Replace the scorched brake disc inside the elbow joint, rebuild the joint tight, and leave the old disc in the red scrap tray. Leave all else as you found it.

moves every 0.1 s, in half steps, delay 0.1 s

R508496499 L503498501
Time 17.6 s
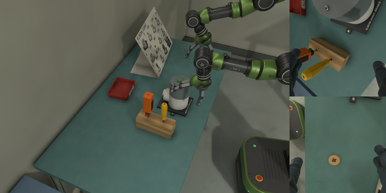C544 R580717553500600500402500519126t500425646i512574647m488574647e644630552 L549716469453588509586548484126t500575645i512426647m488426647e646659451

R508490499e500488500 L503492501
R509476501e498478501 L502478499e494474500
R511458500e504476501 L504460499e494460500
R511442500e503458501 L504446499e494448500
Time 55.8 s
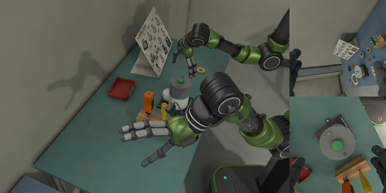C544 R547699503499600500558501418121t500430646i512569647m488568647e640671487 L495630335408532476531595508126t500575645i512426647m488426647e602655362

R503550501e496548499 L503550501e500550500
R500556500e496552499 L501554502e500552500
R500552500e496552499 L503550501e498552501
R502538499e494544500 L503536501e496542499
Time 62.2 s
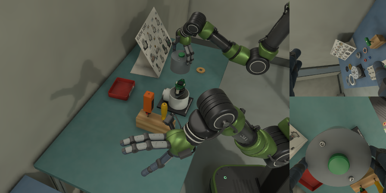C544 R549701534501600499558499418102t500441645i512560647m488560647e633681494 L495642335408532476531595508126t500575645i512426647m488426647e601667362

R511544626
R509554620
R508566612
R508580604
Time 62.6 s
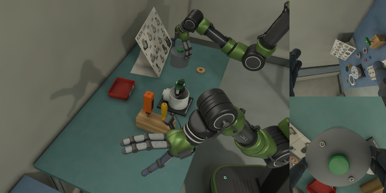C544 R550710556501600499558499418102t500441645i512560647m488560647e631680500 L495642335408532476531595508126t500575645i512426647m488426647e601667362

R509594590
R508604576
R505610556
R505608537502498499500
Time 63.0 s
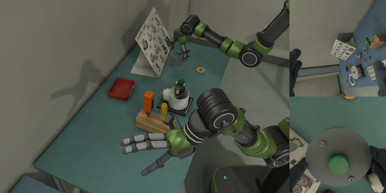C544 R551728570501600499558499418102t500441645i512560647m488560647e630679505 L495642335408532476531595508126t500575645i512426647m488426647e601667362

R503594520
R503576508
R503556501501500502500
R502538499
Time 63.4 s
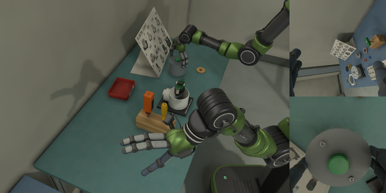C544 R551742573501600500558499419102t500441645i512560647m488560647e630678506 L495642335408532476531595508126t500575645i512426647m488426647e601667362

R502520499
hold
hold
hold
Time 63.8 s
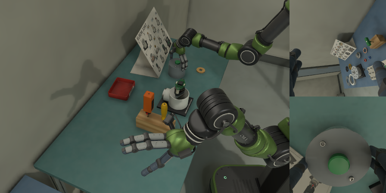C544 R551745573501600500558499419102t500441645i512560647m488560647e629678506 L495642335408532476531595508126t500575645i512426647m488426647e601667362

hold
hold
R503498497
hold
hold
R501498497
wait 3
Rt500526501i500479501m500479501
Rt500509501i500493501m500493501
Rt500499500i500501500m500501500
Rt500498500i500502500m500502500
Rt500497500i500503500m500503500
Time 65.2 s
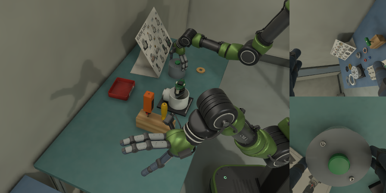C544 R551745572501600500558499419108t500438645i512563646m488563647e630678506 L495642335408532476531595508126t500575645i512426647m488426647e601667362

Rt500496500i500503500m500503500
Rt500492500i500506500m500506500
Rt500494500i500503500m500503500
hold
hold
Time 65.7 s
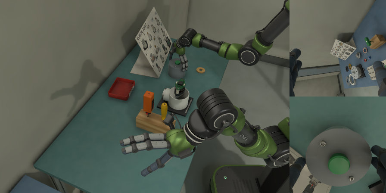C544 R551745572501600500558499419120t500431645i512568646m488568646e630678506 L495642335408532476531595508126t500575645i512426647m488426647e601667362

R502496499
R502480499
R502462499
R502446499
R502444499
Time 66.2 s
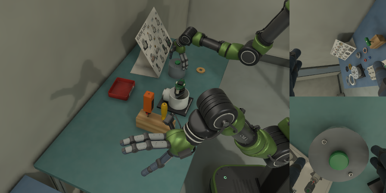C544 R551740572501600500558499419120t500431645i512567646m488568646e630679506 L495642335408532476531595508126t500575645i512426647m488426647e601667362

R502458499
hold
hold
hold
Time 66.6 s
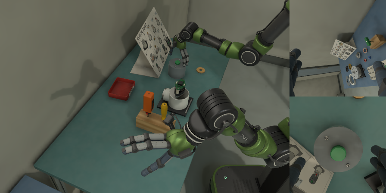C544 R551735572501600500558499419120t500431645i512567646m488567646e630679506 L495642335408532476531595508126t500575645i512426647m488426647e601667362

hold
R502492482500498500500t500510500i500491500m500491500
R502484463501494502500t500514500i500487500m500488500
R500474434501488502500t500513500i500487500m500488500
R498464413503484501500t500513500i500487500m500488500
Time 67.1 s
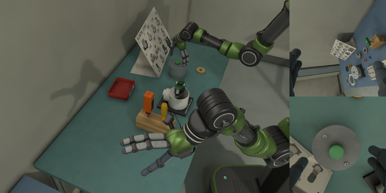C544 R551734569500600500560500420100t500441645i512558646m488558647e632680503 L495642335408532476531595508126t500575645i512426647m488426647e601667362

R496456395503480503500t500513500i500487500m500488500
R496452384503476503500t500513500i500487500m500488500
R497450380501472504500t500513500i500487500m500488500
R497448380501470504500t500512500i500488500m500488500
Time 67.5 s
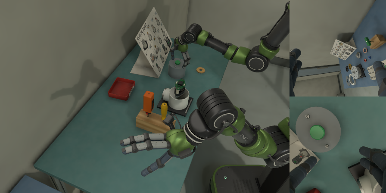C544 R550726551499600502569503428071t500456645i512543646m488545647e639682495 L495642335408532476531595508126t500575645i512426647m488426647e601667362

R497448380501470504500t500506500i500490500m500488500
R497448380501470504500t500505500i500495500m500495500
R496450378501472504500t500504500i500496500m500495500
R499452379501472504500t500508499i500495499m500496499
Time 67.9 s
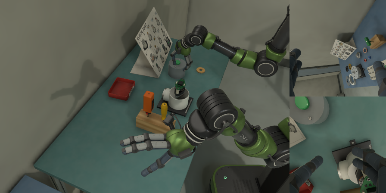C544 R549718530496600504581506441051t500465645i512533646m488534647e646683490 L495642335408532476531595508126t500575645i512426647m488426647e601667362

R498454382501474504500t500502500i500498500m500497500
R498460388499476504500t500509498i500493499m500493499
R498472405499482503500t500498501i500501501m500500501
R499488426499486503500
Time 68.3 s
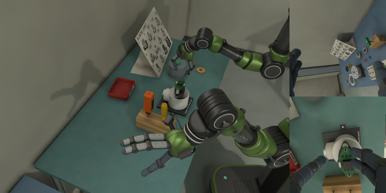C544 R548710510493600504589508454039t500472644i512528646m488529646e649684487 L495642335408532476531595508126t500575645i512426647m488426647e601667362

R501502455
R501510478m500501500
hold
hold
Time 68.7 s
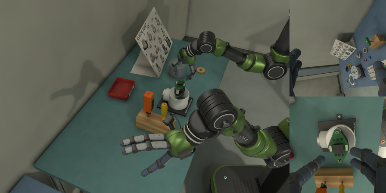C544 R548710502492600504591509458045t500468646i512530647m488531647e650684487 L495642335408532476531595508126t500575645i512426647m488426647e601667362

hold
R503500501500500500500
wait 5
R501498502
hold
hold
R503500501
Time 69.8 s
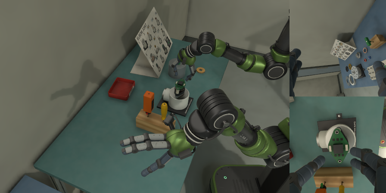C544 R548711502492600504591509458045t500468646i512531647m488531647e650684487 L495642335408532476531595508126t500575645i512426647m488426647e601667362

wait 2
R503514501
R503528501
R503542501
R504546501
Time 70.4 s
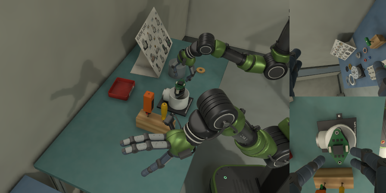C544 R548714503492600504591509458045t500468646i512531647m488531647e651684487 L495642335408532476531595508126t500575645i512426647m488426647e601667362

R504544501
R504538501
R503522501
R503510501
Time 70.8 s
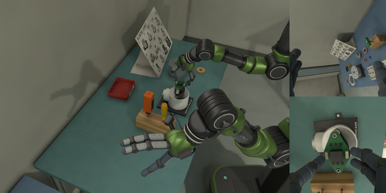C544 R548721503492600504591509458045t500468646i512531647m488531647e653684487 L495642335408532476531595508126t500575645i512426647m488426647e601667362

hold
hold
hold
Rt500505500i500495500m500495500
hold
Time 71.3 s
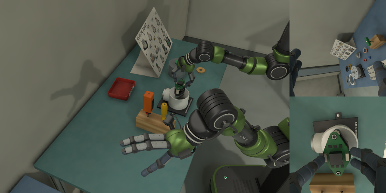C544 R548722503492600504591509458044t500469646i512530647m488530647e653684487 L495642335408532476531595508126t500575645i512426647m488426647e601667362

Rt500506500i500494500m500495500
Rt500506500i500494500m500495500
Rt500506500i500494500m500499500
Rt500503500i500499500
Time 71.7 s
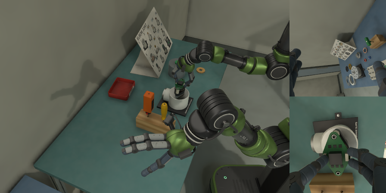C544 R548722503492600504591509458034t500474646i512525647m488526647e653684487 L495642335408532476531595508126t500575645i512426647m488426647e601667362

Rt500508497i500494498m500494498
Rt500515494i500489496m500488496
Ri500488496
hold
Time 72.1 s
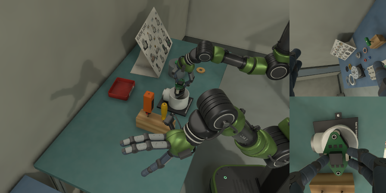C544 R548722503492600504591509458033t500475645i512525647m488526646e653684487 L495642335408532476531595508126t500575645i512426647m488426647e601667362

Rm500488497
Rt500515495
Rt500516495i500487496
Rm500487497
hold
Rt500517494
Ri500486496m500486496
Rt500518494
R500496500
R500494500i500485495
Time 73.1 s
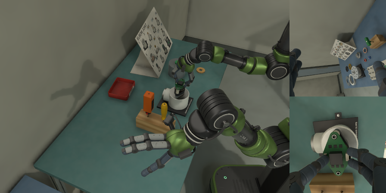C544 R548722503492600504591509458033t500475645i512525647m488526647e653684487 L495642335408532476531595508126t500575645i512426647m488426647e601667362

R500490500t500519493m500485496
R503490501
R503490501t500520492i500484494m500484495
R503492501i500484495
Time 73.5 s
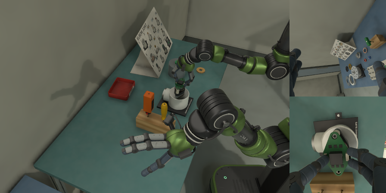C544 R548720503492600504591509458033t500475645i512525647m488526647e653684487 L495642335408532476531595508126t500575645i512426647m488426647e601667362

hold
hold
hold
R502490499t500519493i500485495m500485495
R501482502t500516495i500487496m500487496
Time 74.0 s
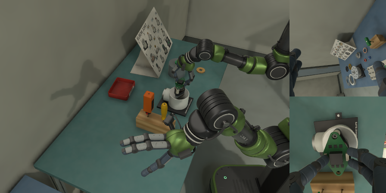C544 R548720503492600504591509458033t500475645i512525647m488526647e653684487 L495642335408532476531595508126t500575645i512426647m488426647e601667362

R493472509t500514496i500488497m500488497
R480470520500502500500t500513496i500489497m500489497
R462480537500506500500t500512496i500490497m500490497
R448494551500508500500t500512497m500491498
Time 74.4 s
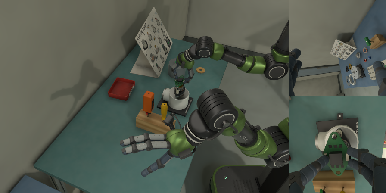C544 R546716505492600504590509458033t500475645i512525647m488526647e648684487 L495642335408532476531595508126t500575645i512426647m488426647e601667362

R442510557500508500500t500511497
R441520560500508500500i500491498
R442530557500510500500
R444536556501510502500m500492498
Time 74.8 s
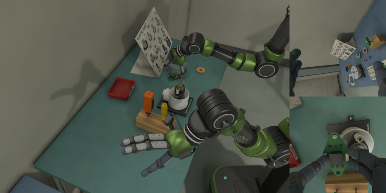C544 R536718514493600504588508453033t500475645i512525647m488526647e637682490 L495642335408532476531595508126t500575645i512426647m488426647e601667362

R445542554501510502500t500510497
R446546551501510502500
R449552548501512502500
R452558545501512502500
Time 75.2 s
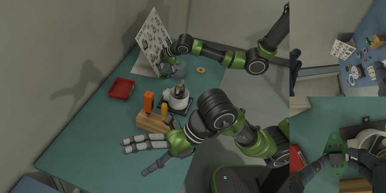C544 R526725523493600504585508448033t500475645i512525647m488526647e627680493 L495642335408532476531595508126t500575645i512426647m488426647e601667362

R457564541501512502500
R462568537501510502500
R469572532500510500500
R474576528500510500500
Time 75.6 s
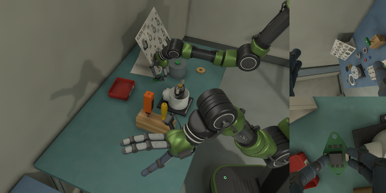C544 R518737531493600505581508442033t500475645i512525647m488526647e619676496 L495642335408532476531595508126t500575645i512426647m488426647e601667362

R478580523501508502500
R485580516501508502500
R491572510501506502500
R498562505
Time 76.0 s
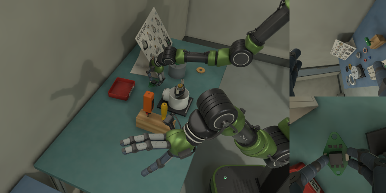C544 R514751534494600505578508438033t500475645i512525647m488526647e611672499 L495642335408532476531595508126t500575645i512426647m488426647e601667362

R501546502501504502500
R502534499
R502518499
R502508499
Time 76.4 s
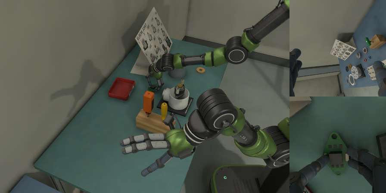C544 R513759535493600505577508436033t500475645i512525647m488526647e607670500 L495642335408532476531595508126t500575645i512426647m488426647e602667362

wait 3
Rt500508498i500493498m500493499
Rt500502499i500499499m500499499
Rt500494500i500505499m500505500
Rt500492500i500508500m500507500
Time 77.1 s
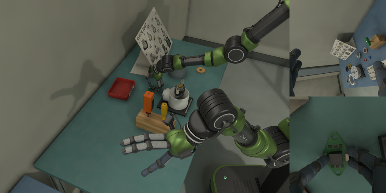C544 R513760535493600505577509436034t500475645i512525647m488526647e607670500 L495642335408532476531595508126t500575645i512426647m488426647e601667362

Rt500491500i500508500m500507500
Rt500492500
Rt500497500i500504500m500504500
hold
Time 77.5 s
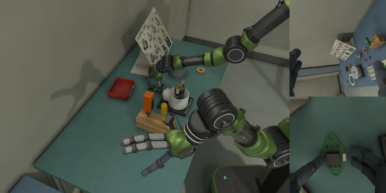C544 R513760535493600505577509436049t500465645i512531646m488532646e607670500 L495642335408532476531595508126t500575645i512426647m488426647e601667362

R504494499t500502501
R504486499i500502501
R502474499t500501500
R503462501i500499500m500499500
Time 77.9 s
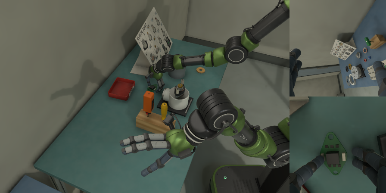C544 R513758535493600505577509436050t500467646i512534647m488534646e608670499 L495642335408532476531595508126t500575645i512426647m488426647e601667362

R505444496499498498500
R511420490499500496500
R517400477496500495500m500499500
R531392461495500493500
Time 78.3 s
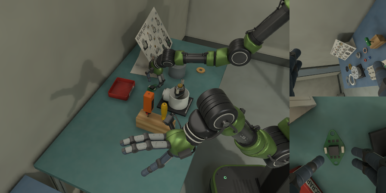C544 R515746533494600504577507436049t500467645i512533647m488533646e613674498 L495642335408532476531595508126t500575645i512426647m488426647e601667362

R540394445495500493500
R548398434493500492500
R556406425493500492500
R561414421492500490500
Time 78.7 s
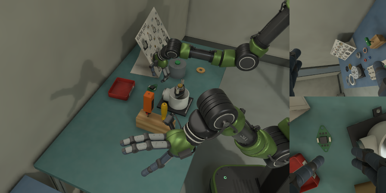C544 R522729523498600501577502436049t500467645i512533646m488533646e622678493 L495642335408532476531595508126t500575645i512426647m488426647e601667362

R565424415492500490500
R566430412492500490500
R567440408492500490500
R567452408495500491500
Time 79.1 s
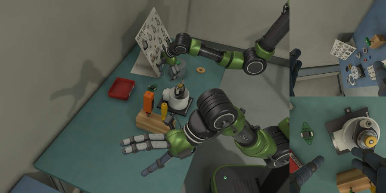C544 R533716508503600497577496436049t500467645i512533646m488533646e629680489 L495642335408532476531595508126t500575645i512426647m488426647e601667362

R562472418495500491500
R549494436
R533512456496500495500
R517518477
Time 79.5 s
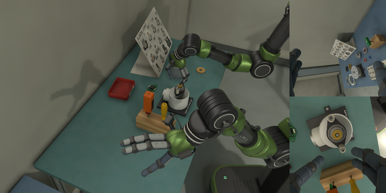C544 R542714495506600495577492437049t500467645i512533646m488533646e635682487 L495642335408532476531595508126t500575645i512426647m488426647e601667362

R507516491
hold
hold
R503500501
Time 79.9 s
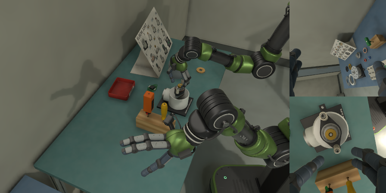C544 R542716494507600494577491437049t500467645i512533646m488533646e636682486 L495642335408532476531595508126t500575645i512426647m488426647e601667362

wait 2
R503506501t500508500i500492500m500492500
R503514501t500501500i500499500m500499500
R503520501t500505499i500496499m500497499
R503522501t500505500i500495500m500495500
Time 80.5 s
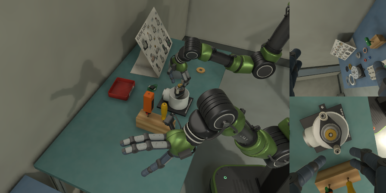C544 R543717494507600494577491437042t500470645i512529647m488529646e636682486 L495642335408532476531595508126t500575645i512426647m488426647e601667362

R501522502t500504500i500495500m500496500
R501522502t500504501m500496501
R503524501t500504500i500496500m500496500
R503524501i500496500m500496500
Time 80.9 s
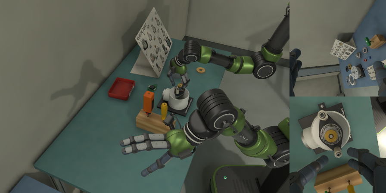C544 R542721494507600494577491437033t500475645i512525646m488525647e637682486 L495642335408532476531595508126t500575645i512426647m488426647e601667362

R503526501t500504499
R503528501t500501500m500498500
R502522499t500503500i500498500m500498500
Rt500499500i500501500m500501500
